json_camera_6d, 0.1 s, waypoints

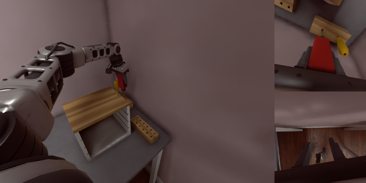R 393 213 169, 19 64 74, 78 36 -51, 45. L -92 -69 739, 14 70 70, -79 -35 51, 42. Base. Head 39 35. Camera 1361, 0 -82 -57
{"right": {"position": [0.393, 0.213, 0.169], "rotation": [0.596, -0.675, 0.436, 0.781, 0.360, -0.510], "gripper": 0.045}, "left": {"position": [-0.092, -0.069, 0.739], "rotation": [-0.602, 0.626, -0.496, -0.785, -0.351, 0.509], "gripper": 0.042}, "base": [0.000, 0.000, 0.000], "head": [0.679, 0.613]}

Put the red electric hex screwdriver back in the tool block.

{"right": {"position": [0.393, 0.213, 0.170], "rotation": [0.600, -0.672, 0.433, 0.779, 0.368, -0.507], "gripper": 0.045}, "left": {"position": [-0.090, -0.066, 0.741], "rotation": [-0.605, 0.614, -0.507, -0.785, -0.353, 0.509], "gripper": 0.032}, "base": [0.000, 0.000, 0.000], "head": [0.677, 0.613]}
